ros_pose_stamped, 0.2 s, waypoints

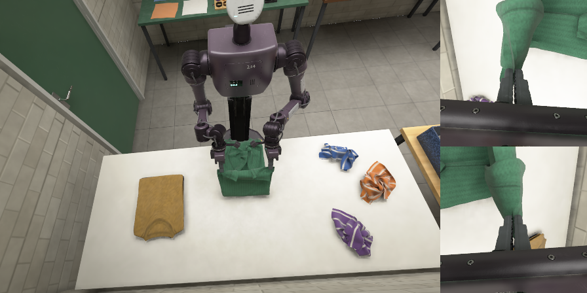R 474 -132 1025, 53 0 -85, 85 0 53, 2. L 473 115 1020, 52 0 -85, -85 1 -52, 2. Base. Camera 846 -66 2014, -45 -6 -89, 3 100 -9
right_pose: {position: {x: 0.4737, y: -0.1316, z: 1.0252}, orientation: {x: 0.680, y: 0.678, z: 0.195, w: 0.196}}
right_gripper: {position: 0.0024}
left_pose: {position: {x: 0.4726, y: 0.1149, z: 1.0203}, orientation: {x: -0.679, y: 0.682, z: -0.192, w: 0.193}}
left_gripper: {position: 0.0021}
base: {forward: 0.0000, left: 0.0000, turn_left: 0.000}

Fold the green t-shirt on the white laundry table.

right_pose: {position: {x: 0.4706, y: -0.1317, z: 1.0266}, orientation: {x: 0.680, y: 0.679, z: 0.195, w: 0.197}}
left_pose: {position: {x: 0.4699, y: 0.1152, z: 1.0218}, orientation: {x: -0.680, y: 0.681, z: -0.193, w: 0.192}}
left_gripper: {position: 0.0008}
base: {forward: -0.0485, left: 0.0000, turn_left: 0.001}
